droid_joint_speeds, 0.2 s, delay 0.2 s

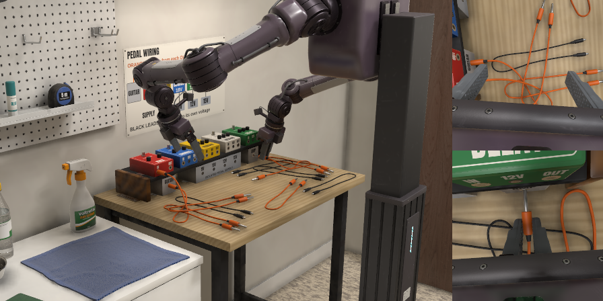R joints 26 37 -49 73 -40 -41 83, 527 -240 37, 31 0 -95, 0 -100 0, 13. L joints 40 56 -51 83 -79 4 3, 444 266 184, -10 -46 -88, -98 21 0, 110. Torso joints 914. Base. Camera -833 1639 741, 61 -74 -28, -77 -64 1

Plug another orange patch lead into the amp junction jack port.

[0.11, -0.10, 0.00, -0.19, 0.00, 0.02, -0.08, 1.00, 0.01, -0.01, -0.01, -0.02, -0.01, 0.00, -0.01, 0.00, 0.000, 0.000, 0.000, 0.00]
